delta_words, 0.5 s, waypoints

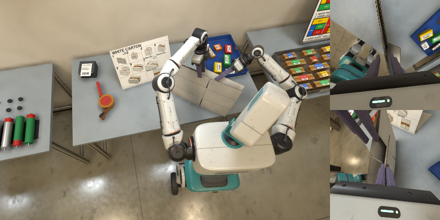R 334 975 670, -65 75 -15, 43 52 74, 3. L 226 927 675, 20 97 -13, 49 2 87, 36. Base. Camera 1264, 1 91 42, 100 -1 0

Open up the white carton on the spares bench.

R tipaway 0 close 3 L right 6 down 32 near 4 tipright 1 close 36 B500500500
